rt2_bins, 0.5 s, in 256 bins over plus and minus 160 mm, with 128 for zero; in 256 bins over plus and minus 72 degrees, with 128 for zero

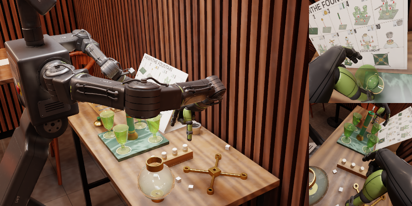R 395 -334 220, -26 2 -97, 5 100 0, 72, tips 15 -12 123, 15 106 123, 6 43 74, -10 40 66, -21 40 59. L 444 118 151, 9 -18 -98, -87 -49 1, 83, tips 15 2 124, 24 -96 126, 6 -95 125, -10 -41 66, -22 -40 59. Base. Camera -186 -1270 858, 42 80 -43, 87 -49 -7

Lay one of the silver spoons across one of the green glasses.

0 128 128 128 128 128 128 65 128 128 128 128 128 128 128 128 128 128 128 128 128 128 128 128 128 128 128 128 128 66 128 135 127 122 121 126 128 165 91 128 128 128 129 129 129 128 128 128
